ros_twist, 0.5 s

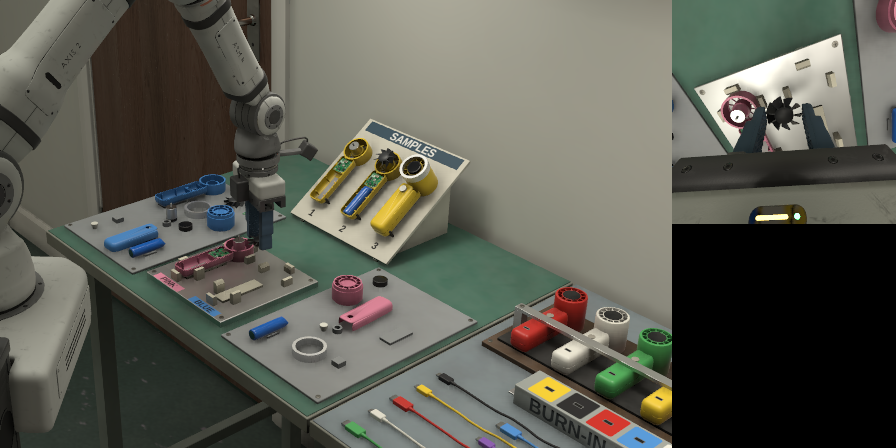R 433 -349 71, -1 -1 -100, -89 -46 1, 39. Base. Camera -1230 -451 942, 89 -1 -45, 0 -100 2

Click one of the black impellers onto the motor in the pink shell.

twist: {linear: {x: 0.087, y: 0.068, z: -0.007}, angular: {x: 0.00, y: -0.01, z: -0.17}}
gripper: {position: 0.034}
cmd_vel: {linear: {x: 0.000, y: 0.000}, angular: {z: 0.000}}
